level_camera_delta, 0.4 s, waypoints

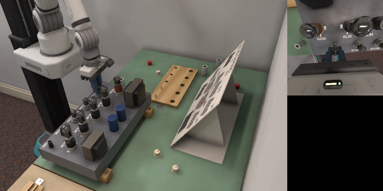R -223 665 891, 1 100 -1, -44 0 -90, 19. Base. Camera 795, -3 62 78, 100 6 0

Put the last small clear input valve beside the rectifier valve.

R499514501500500500481
